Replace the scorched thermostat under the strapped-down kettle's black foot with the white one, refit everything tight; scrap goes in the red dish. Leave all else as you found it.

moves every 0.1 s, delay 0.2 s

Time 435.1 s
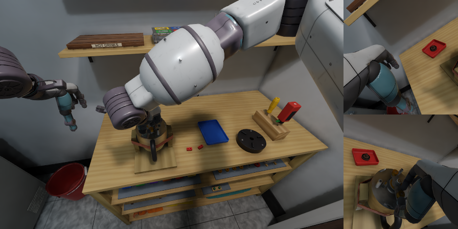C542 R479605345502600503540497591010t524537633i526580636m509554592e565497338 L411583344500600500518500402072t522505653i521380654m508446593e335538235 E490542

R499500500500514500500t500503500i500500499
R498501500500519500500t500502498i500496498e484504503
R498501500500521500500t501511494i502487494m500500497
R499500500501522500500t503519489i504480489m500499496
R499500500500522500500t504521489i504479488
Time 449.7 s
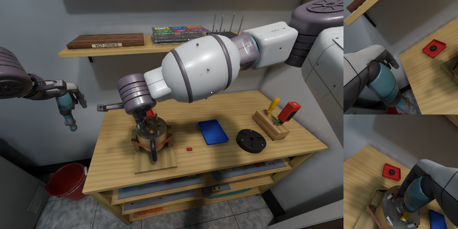C542 R468599353498600505488495599001t522542653i524572655m508555581e583515340 L411583344500600500518500402072t522505653i521380654m508446593e335539235 E490542

R500503500
R500502500
hold
hold
Rt500503499i500497499
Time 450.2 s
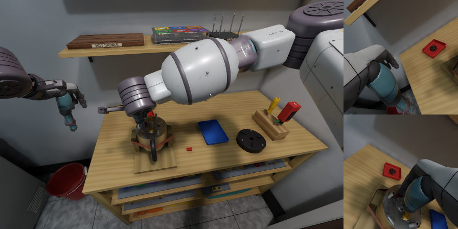C542 R468601353498600505488495599001t522542653i524572655m508555581e583517340 L411583344500600500518500402072t522505653i521380654m508446593e335539235 E490542

Rt500499500i500499500
Ri500501500
hold
Rt500499500i500501500
Ri500501500
Rt500496500i499504500
hold
Rt500498500i499504500m500500502
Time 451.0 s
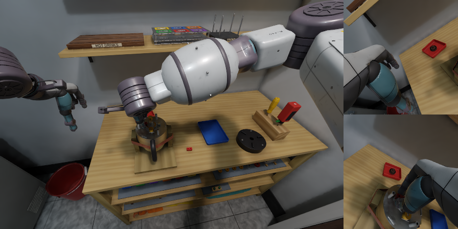C542 R468601353498600505488495599004t521540653i524574655m508555581e583517340 L411583344500600500518500402072t522505653i521380654m508446593e335539235 E490542

Ri500502500m500501504
Rm500500505
Rm500501505
Rm500501504
Rm500500503
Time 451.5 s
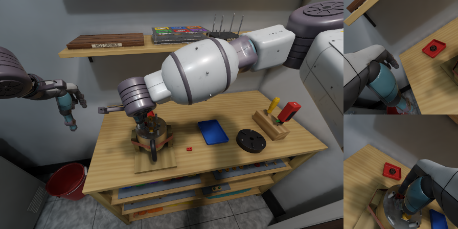C542 R468601353498600505488495599009t521537653i524578655m509555585e583517340 L411583344500600500518500402072t522505653i521380654m508446593e335539235 E490542

Rm500500503
R500494500t500498500i499502500e501494499
R500484500m500500502e501487497 Le500498500
R505476500m500500502e507484494
R515474500i500501500m500499502e519484491
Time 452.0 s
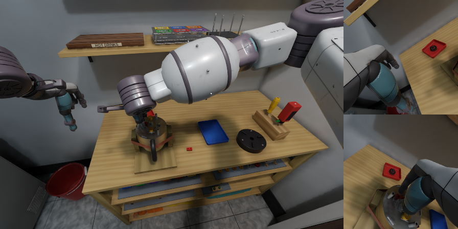C542 R468599353498600505488494599011t521537653i523579655m509556590e583515340 L411583344500600500518500402072t522505653i521380654m508446593e335538235 E490542

R531482499500501500500e534491488
R548493498m500499501e550499484
R558496500500501500500e560503477
R563504499e563507472
R558515499e557513473
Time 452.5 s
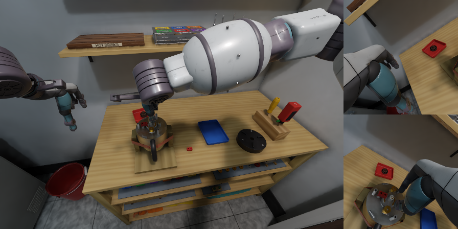C542 R483590353498600506488494599012t521536653i523580655m509555593e596510335 L411583344500600500518500402072t522505653i521380654m508446593e335538235 E490542

R548530499e545521477
R539545499499501499500e535528484
R534551500e526530487
R530555500e522532489
R527557499e517532491
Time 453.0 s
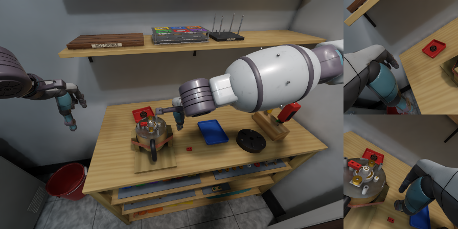C542 R509604353499600505489495599012t521536653i523580655m509554593e623519323 L411583344500600500518500402072t522505653i521380654m508446593e335538235 E490542

R524555499e513530492
R521553499e510529493
R518547499e508525494
R514537499
R508522500
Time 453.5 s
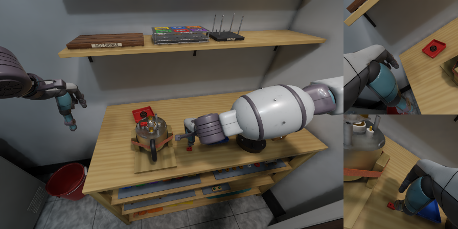C542 R522633352499600505490495599012t521536653i523580655m509554593e632534318 L411583344500600500518500402072t522505653i521380654m508446593e335538235 E490542

R504510499
hold
hold
hold
R500500501
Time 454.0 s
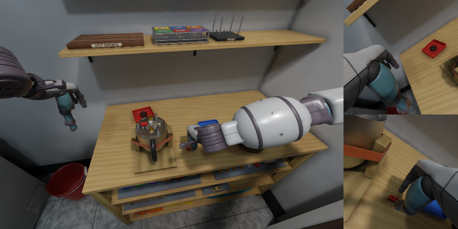C542 R525641352499600505490495599012t521536653i523580655m509554593e634541316 L411583344500600500518500402072t522505653i521380654m508446593e335538235 E490542

hold
R500500501
R500500501
hold
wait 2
R499504499500501500500
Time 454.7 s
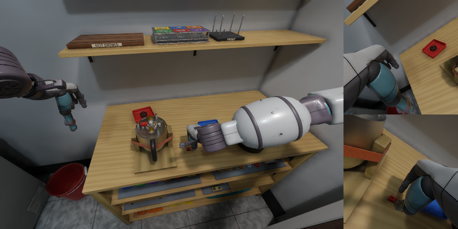C542 R525641352499600505490495599012t521536653i523580655m509554593e634540316 L411583344500600500518500402072t522505653i521380654m508446593e335538235 E490542

R498508498500502499500
R498511498
R499511499
R500511500e498504502
R500508500e498502502
R500505500e499502501
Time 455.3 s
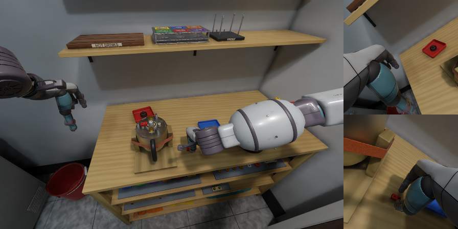C542 R525645352500600505491495600012t521536653i523580655m509554593e632543318 L411583344500600500518500402072t522505653i521380654m508446593e335538235 E490542

R500505500e499502501
hold
hold
hold
R500501500t501502501i501496500
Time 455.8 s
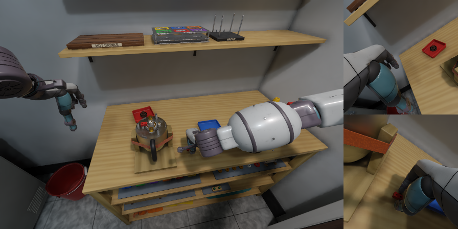C542 R524647352500600505491495599012t521536653i523580655m509554593e631544319 L411583344500600500518500402072t522505653i521380654m508446593e335538235 E490542

R500500500t501504500i501494500
Rt501504500
Rt500506500i500494500
Rt500504500i500495500
Rt500504500i500494500
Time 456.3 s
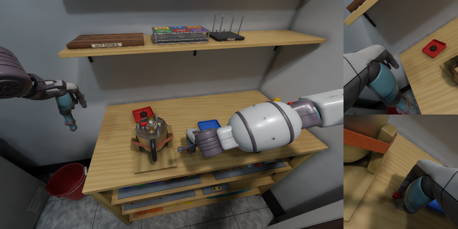C542 R524647352500600505491495600006t521539653i524575655m509554593e631544319 L411583344500600500518500402072t522505653i521380654m508446593e335538235 E490542

Rt500502499i500498499
Rt501505498i501495498m500500498
Rt501507498i501494498m500499496
hold
Rm500500496
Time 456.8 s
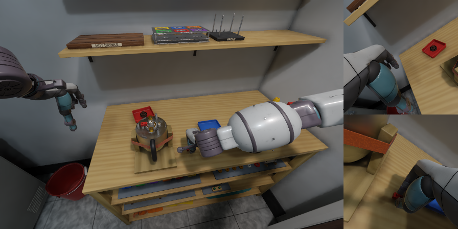C542 R524647352500600505491495600002t521541653i524572655m509554592e631544319 L411583344500600500518500402072t522505653i521380654m508446593e335538235 E490542

Ri501494498m500500496
Rm500500496
hold
R500500499m500500496
hold
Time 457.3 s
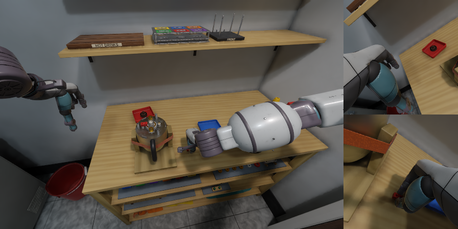C542 R524647352500600505491495600001t521541653i524571655m509554585e631544319 L411583344500600500518500402072t522505653i521380654m508446593e335538235 E490542

hold
Rm500501498
R500499500
R500497500
R500495500
R500492500
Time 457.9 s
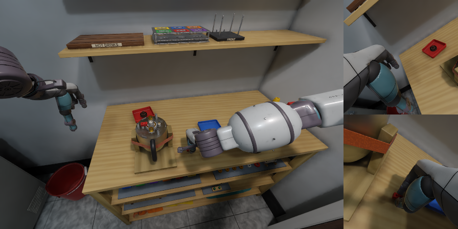C542 R524647351500600505491495600001t521541653i524571655m509555581e631544318 L411583344500600500518500402072t522505653i521380654m508446593e335538235 E490542

R500490500
R500487500
R497482500e501489500
R493473501e498484502
R487461502500499500500e494477504
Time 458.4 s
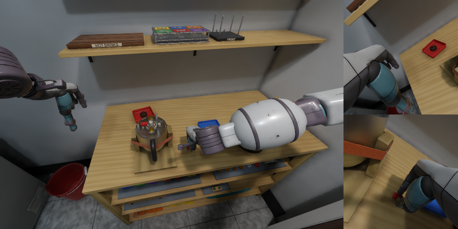C542 R524642351500600505491495599002t521541653i524571655m509555581e633542317 L411583344500600500518500402072t522505653i521380654m508446593e335538235 E490542

R481450502e494472505
R478442503500499500500e490469506
R477439503500499500500e488466506
R475440503500498500500e484466507
R471441503500498499500e479465510
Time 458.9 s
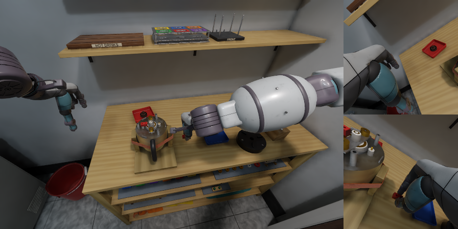C542 R516618352499600506490494599002t521541653i524571655m509555581e630530319 L411583344500600500518500402072t522505653i521380654m508446593e335538235 E490542

R464449504499497499500e471467514
R453458506500497500500e460472520
R448478506500497500500e453482524
R450497506500497500500e452493525
R462510506500497500500e463503519
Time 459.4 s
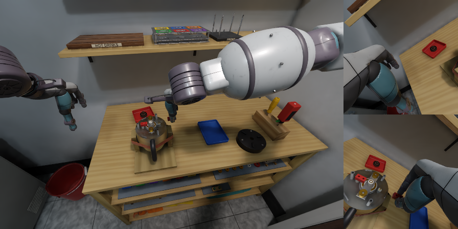C542 R497592354500600506486494599001t521541653i524571655m509555581e617513325 L411583344500600500518500402072t522505653i521380654m508446593e335538235 E490542

R482519503e481509511
R497519500
hold
R502504499
hold
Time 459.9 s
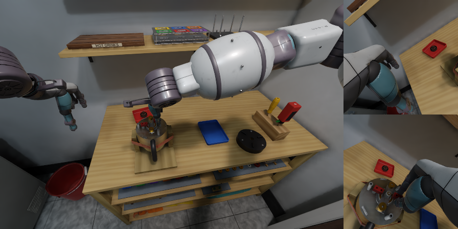C542 R485598356500600505483495598001t521541653i524571655m509555581e601514334 L411583345500600500518500402072t522505653i521380654m508446593e335538235 E490542

hold
hold
R501500500500503501500
R502501500500505502500
R501502500500504501500
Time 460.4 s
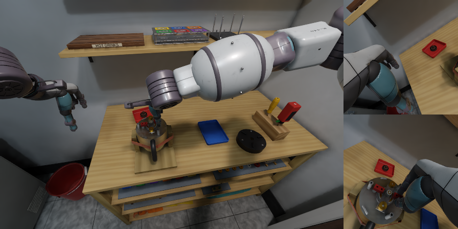C542 R485598356500600505483495598001t521541653i524571655m509555581e601515334 L411584344500600500518500402072t522505653i521380654m508446593e335538235 E490542

R501503500
R500504500
R500505500
R500504500
R500503500
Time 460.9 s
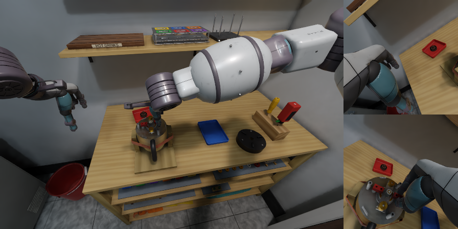C542 R485600356499600505487495599002t521541653i524571655m509555581e601516334 L411584344500600500518500402072t522505653i521380654m508446593e335538235 E490542

R500502500
hold
hold
hold
Rt501503499i500497499
Rt500501500i500499500
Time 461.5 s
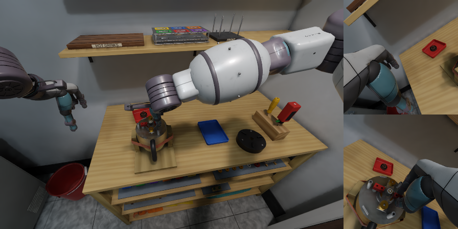C542 R485601356499600505487494599002t521541653i524571655m509555581e601517334 L411584344500600500518500402072t522505653i521380654m508446593e335538235 E490542

Rt500499500i500501500
Rt500499500
Rt500499500i500501500
Rt500499500i500501500
Rt500496500i499504500
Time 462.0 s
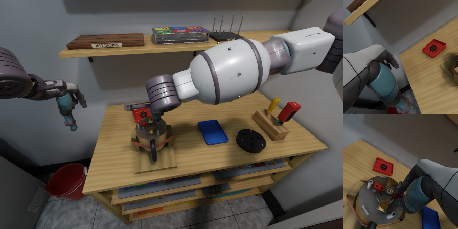C542 R485601356499600505487494599004t521540653i524573655m509555581e601517334 L411584344500600500518500402072t522505653i521380654m508446593e335538235 E490542

hold
Rt500498500i499504500m500500503
Rt501501500m500499506
Rm500500505
hold
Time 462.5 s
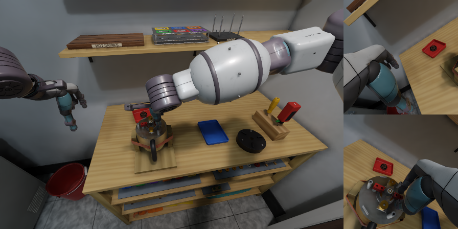C542 R485601356499600505487494599009t521536653i523577655m509555582e601517334 L411584344500600500518500402072t522505653i521380654m508446593e335538235 E490542

Rm500500503
Rm500500503
hold
R500498500m500500503
R500495500m500500503
R500491500
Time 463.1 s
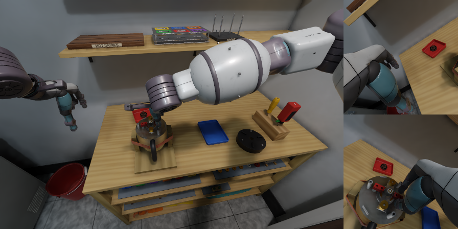C542 R485601356499600505487494599008t522538653i523578655m509554589e601517334 L411584344500600500518500402072t522505653i521380654m508446593e335538235 E490542

R500488500m500500502
R500489500e501493498
Re499495499
hold
hold
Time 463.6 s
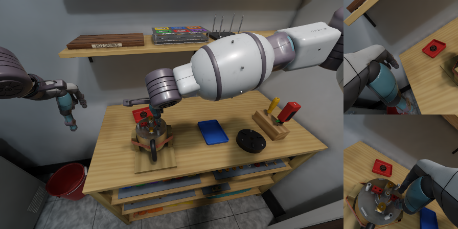C542 R485596356499600505487494599008t522538653i523578655m509554592e601515334 L411583344500600500518500402072t522505653i521380654m508446593e335538235 E490542

hold
hold
R499500499497497500500t500502500i501497500
R497499499495495499500t500505500i501494500
R498499500496496499500i501494500
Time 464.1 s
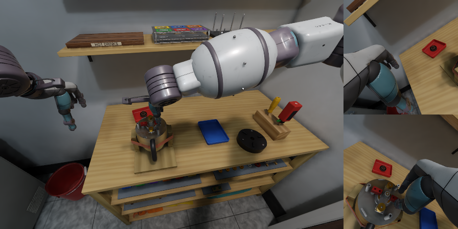C542 R485595355499600505487494599008t522538653i523578655m509554592e601513333 L411582344500600500518500402072t522505653i521380654m508446593e335538235 E490542

Rt500505500i501494500
Rt500504500i501494500
Rt500504500i501494500
Rt499504500i500494500
Rt500504500
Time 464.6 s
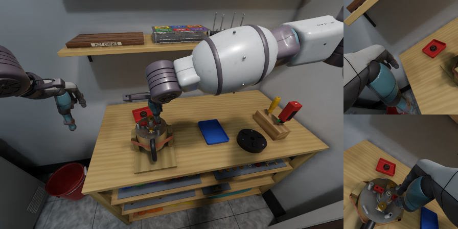C542 R484595355500600500482499598000t522544653i525570656m509554592e602513333 L411582344500600500518500402072t522505653i521380654m508446593e335538235 E490542

Rt500505500
Rt500501500i500498500
Rt500504499i500497499m500500499
Rm500500498
Rt501504499i501496499m500500496
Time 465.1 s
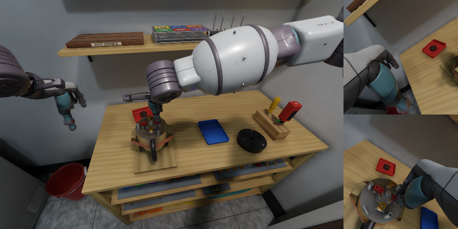C542 R484595355499600500483499598000t521548654i525565655m509554592e602513333 L411582344500600500518500402072t522505653i521380654m508446593e335538235 E490542

Rm500500496
R500503500m500500496
R501506501501500500500t500503499
R501508501i500497499m500500499
R500508500m500500501e499501501
